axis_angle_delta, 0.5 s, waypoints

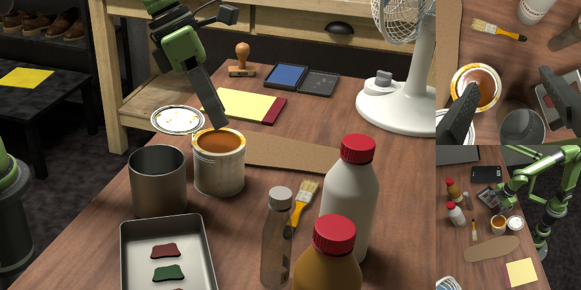R 352 -311 159, 28 -41 -87, -38 -88 29, 80. Camera 54 -913 533, 37 76 -54, 90 -44 0

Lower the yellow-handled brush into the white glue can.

position: 1.9 -7.7 -4.1; rotation: 0.33 0.33 0.88 34.2
